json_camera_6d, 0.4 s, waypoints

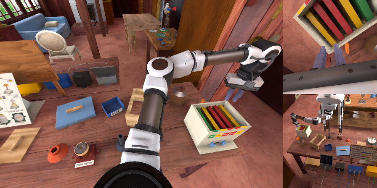R 427 21 533, 4 75 66, -95 -18 27, 21. Base. Camera 599, 0 -71 -70
{"arm": {"position": [0.427, 0.021, 0.533], "rotation": [-0.322, 0.631, -0.705, -0.946, -0.183, 0.268], "gripper": 0.021}, "base": [0.000, 0.000, 0.000]}

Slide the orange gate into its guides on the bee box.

{"arm": {"position": [0.417, -0.014, 0.573], "rotation": [-0.759, 0.385, -0.525, -0.649, -0.504, 0.570], "gripper": 0.061}, "base": [0.000, 0.000, 0.000]}
